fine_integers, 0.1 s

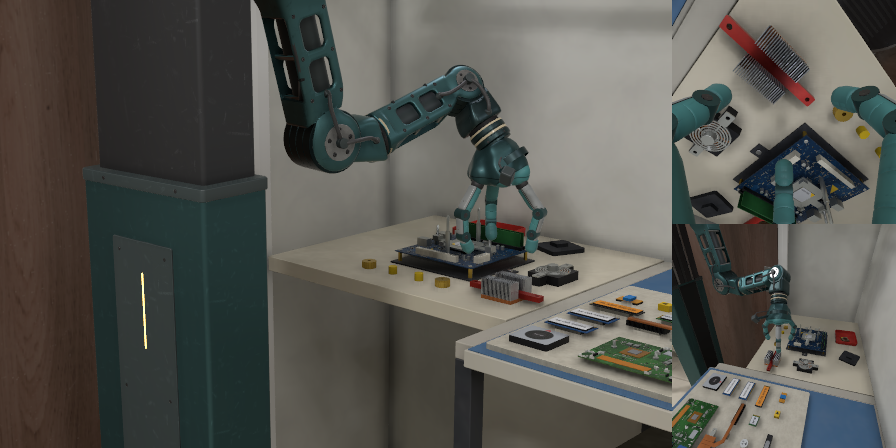R 413 -145 85, 0 1 -100, -19 98 0, 91, tips 0 -57 153, 46 26 153, -45 26 152. Base. Camera -990 -1037 496, 73 64 -23, 66 -75 -1
41316,-14541,8504,-2986,31233,73,9145,0,-5720,15272,4581,2645,15261,-4502,2599,15234,0,0,0

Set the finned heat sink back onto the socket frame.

40211,-16791,7192,-2394,31333,43,8471,0,-5615,15272,3934,2297,15211,-3906,2251,15184,-1,0,0
